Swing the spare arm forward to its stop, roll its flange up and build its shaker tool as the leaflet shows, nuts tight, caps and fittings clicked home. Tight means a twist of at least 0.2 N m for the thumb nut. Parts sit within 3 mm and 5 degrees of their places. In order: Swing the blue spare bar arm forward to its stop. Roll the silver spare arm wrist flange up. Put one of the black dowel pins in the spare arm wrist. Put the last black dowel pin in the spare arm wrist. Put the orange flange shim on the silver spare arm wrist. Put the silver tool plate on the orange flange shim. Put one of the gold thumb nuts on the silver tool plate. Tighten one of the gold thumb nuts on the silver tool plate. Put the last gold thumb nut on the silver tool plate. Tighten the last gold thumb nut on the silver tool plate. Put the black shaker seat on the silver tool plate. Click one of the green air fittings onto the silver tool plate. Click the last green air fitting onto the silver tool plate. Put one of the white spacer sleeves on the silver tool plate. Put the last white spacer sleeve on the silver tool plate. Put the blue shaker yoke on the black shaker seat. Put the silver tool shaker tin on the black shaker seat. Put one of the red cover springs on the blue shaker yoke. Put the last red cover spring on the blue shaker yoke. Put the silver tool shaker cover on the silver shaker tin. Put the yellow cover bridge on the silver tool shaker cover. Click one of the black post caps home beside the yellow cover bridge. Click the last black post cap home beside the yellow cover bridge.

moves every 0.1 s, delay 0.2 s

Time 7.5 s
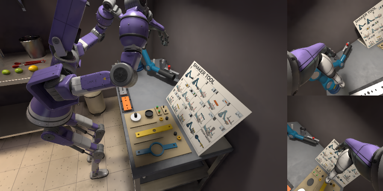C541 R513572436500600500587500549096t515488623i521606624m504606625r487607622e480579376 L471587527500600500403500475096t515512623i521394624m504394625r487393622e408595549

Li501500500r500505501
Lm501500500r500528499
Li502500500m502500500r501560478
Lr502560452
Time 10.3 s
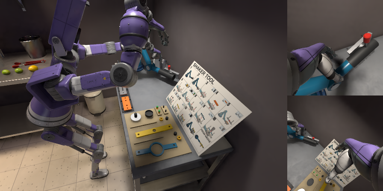C541 R513572436500600500587500549096t515488623i521606624m504606625r487607622e480579376 L529657547499600500419499442075t515498624i524408626m506408625r490460566e434616529

L501504501
hold
hold
L500515500
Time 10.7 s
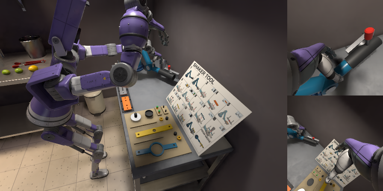C541 R513572436500600500587500549096t515488623i521606624m504606625r487607622e480579376 L530661548500600500419500441075t515498624i524408626m506408625r490460566e435618528

L500528500
L500533499
L498529497
L489518489501504500500e485511510
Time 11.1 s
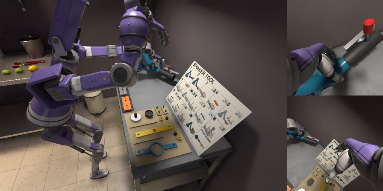C541 R513572436500600500587500549096t515488623i521606624m504606625r487607622e480579376 L530670547500600500419500441075t515498624i524408626m506408625r490460566e435622527

L479506481501508500500e473509521
L473501477500511500500
L470500475499512500500i500508501
L469499476499513501500i500512502m501507500
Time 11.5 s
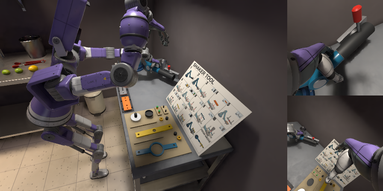C541 R513572437500600500587500549096t515488623i521606624m504606625r487607622e480579376 L523675542500600501414501449082t515498624i524398624m506403625r490460566e426626533

L468500478499514501500i500514502m501508500
L467500480499514501500i500516502m501508500
L466500482499514501500i500516502m500509500
L465500483499514501500i499517501
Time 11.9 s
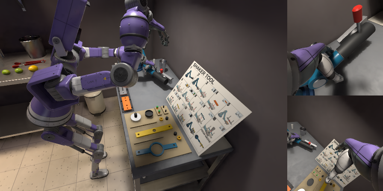C541 R513572436500600500587500549096t515488623i521606624m504606625r487607622e480579376 L510675533501600501406501466080t515498624i524401624m507405625r490460566e413627541

L464500485499514501500i499516501m500508500e469491515
L465500488500513501500i499516501e470488514
L470500491500512501500i499515501
L480500495i499515501
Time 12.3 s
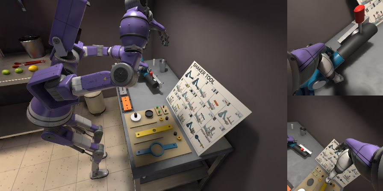C541 R513572436500600500587500549096t515488623i521606624m504606625r487607622e480579376 L497675527500600501401501485075t515498624i524406625m507409625r490460566e401624547

L490500498499503500500
Lm500499500
Li499507500m500495500
Li499506500
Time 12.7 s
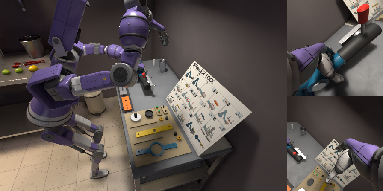C541 R513572436500600500587500549096t515488623i521606624m504606625r487607622e480579376 L492675526501600500400501492069t515498624i524413626m507414625r490460566e396623548

L497499500500501501500i499504500
L495499500500502501500i499503500
L493500500500502500500i499503500
L493500499500502500500
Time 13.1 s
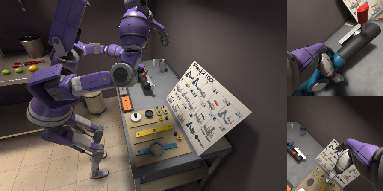C541 R513572436500600500587500549096t515488623i521606624m504606625r487607622e480579376 L491675526500600500400500493073t515498624i523411626m507409625r490460566e396622549

L492500499500502500500i500506500
L492500499500503500500i500509501
L501499500500500500500i501511501
L502499500500500500500i501514501
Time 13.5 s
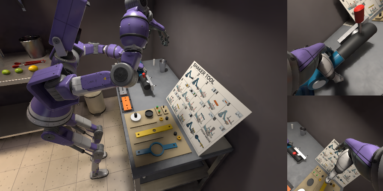C541 R513572436500600500587500549096t515488623i521606624m504606625r487607622e480579376 L489675526500600500400500496079t515498624i523403624m507406625r490460566e394621549

Li501513501
hold
Li500512501
hold
L500499500500501501500
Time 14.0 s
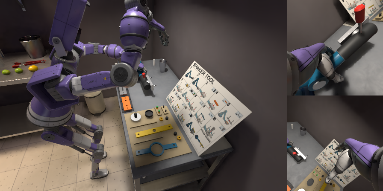C541 R513572436500600500587500549096t515488623i521606624m504606625r487607622e480579376 L490675526501600500400501495076t515498624i524407625m507408625r490460566e394622549

L505497501500502501500i500512500
L509491502i500512500
L507478501
L503469500i500505500
L500470501i500500501
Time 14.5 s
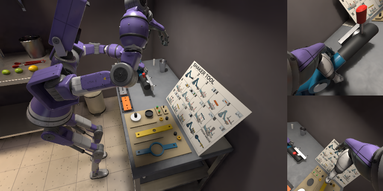C541 R513572436500600500587500549096t515488623i521606624m504606625r487607622e480579376 L493672526499600500400499497071t515498624i524415625m507408625r490460566e397621549

L500478501i500492500
L501488500i500491500
Li500492499
hold
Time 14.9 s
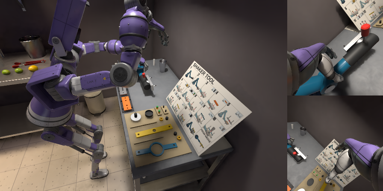C541 R513572436500600500587500549096t515488623i521606624m504606625r487607622e480579376 L493661526500600500400500497072t515498624i524414626m507408625r490460566e398618549

hold
L501487496500504499500t500496500i500504500m500504500
L502475492500509500500t500491500i500510500m500510500
L504470489500514500500t500488500i500513500m500512500
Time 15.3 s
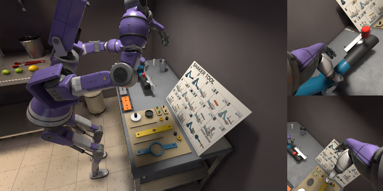C541 R513572436500600500587500549096t515488623i521606624m504606625r487607622e480579376 L493661526500600500400500497075t515498624i524408625m507408625r490460566e398618549

L504472487500517500500t500489500i500512500m500512500
L504472486500517500500t500489500i500512500m500512500
L505471486500518500500t500490500i500512500m500512500
L505472485500518500500t500491500i500512500m500512500
